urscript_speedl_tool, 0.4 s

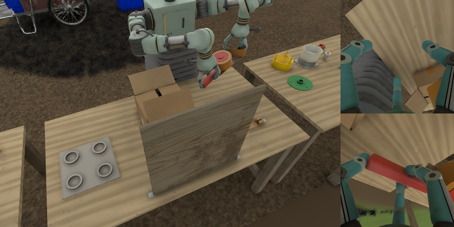R 182 650 840, 25 96 14, 69 -27 67, 55, tips 0 -61 146, 16 16 148, -15 16 147. L 363 633 1081, -1 100 0, 42 0 -91, 99, tips 0 57 147, 50 -29 147, -51 -29 146. Base. Camera 921, -2 73 68, 100 2 0

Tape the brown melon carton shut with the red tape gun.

speedl(in_tool([0.039, -0.004, -0.122, -0.18, -0.01, -0.12]), a=5) # right
rq_move(184) # right
set_thumb([0.000, 0.000, 0.000]) # right
set_index([-0.003, 0.000, -0.003]) # right
set_middle([0.001, -0.002, -0.003]) # right
speedl(in_tool([-0.001, 0.000, 0.000, 0.00, 0.00, 0.00]), a=5) # left
rq_move(76) # left
set_thumb([0.000, 0.000, 0.000]) # left
set_index([0.000, 0.000, 0.000]) # left
set_middle([0.000, 0.000, 0.000]) # left
set_base([0.000, 0.000, 0.000])
